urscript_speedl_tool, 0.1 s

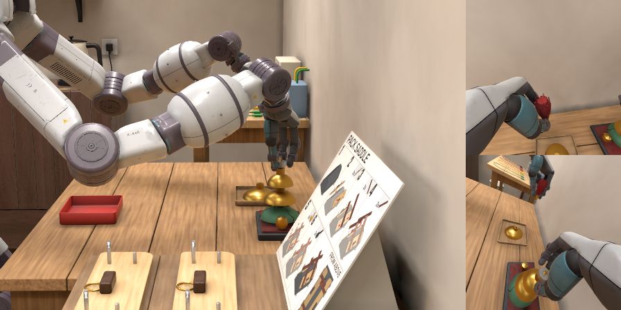R 121 409 1779, -1 100 0, 51 1 86, 38, tips 21 28 153, 34 87 155, 8 87 155. L 114 336 2084, 9 91 -40, -98 1 -21, 0, tips 22 -44 153, 25 -74 154, 9 -56 79. Base. Camera 590, 0 22 98, 100 0 0

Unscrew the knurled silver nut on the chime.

speedl(in_tool([-0.002, -0.009, -0.003, 0.00, -0.05, 1.94]), a=5) # right
rq_move(181) # right
set_thumb([-0.003, 0.034, 0.000]) # right
set_index([-0.001, -0.019, 0.000]) # right
set_middle([0.010, -0.031, 0.000]) # right
speedl(in_tool([0.000, 0.000, 0.000, 0.00, 0.00, 0.00]), a=5) # left
rq_move(255) # left
set_thumb([0.000, 0.000, 0.000]) # left
set_index([0.000, 0.000, 0.000]) # left
set_middle([0.000, 0.000, 0.000]) # left
set_base([0.000, 0.000, 0.00])
